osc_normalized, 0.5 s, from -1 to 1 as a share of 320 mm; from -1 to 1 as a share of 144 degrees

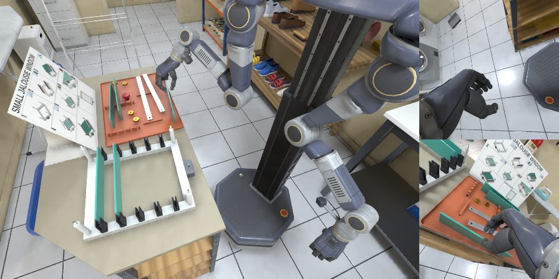R 220 -482 964, 1 2 -100, 90 -43 0, 15, tips 15 32 124, 23 62 125, 6 62 125, -10 40 66, -21 39 59. L 150 348 706, -42 0 -91, -91 0 42, 38, tips 15 -20 124, 21 -73 125, 4 -74 125, -12 -74 122, -28 -76 110. Base. Camera 614 228 1547, -44 -47 -77, -75 67 1

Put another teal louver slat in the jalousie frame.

[0.001, 0.000, -0.004, 0.000, 0.000, 0.000, 0.69, 0.000, 0.000, 0.000, 0.000, 0.000, 0.000, 0.000, 0.000, 0.000, 0.000, 0.000, 0.000, 0.000, 0.000, 0.000, 0.000, 0.001, -0.001, 0.000, 0.000, 0.000, 0.20, 0.000, 0.000, 0.000, 0.000, 0.000, 0.000, 0.000, 0.000, 0.000, 0.000, 0.000, 0.000, 0.000, 0.000, 0.000, 0.000, 0.000, 0.000]
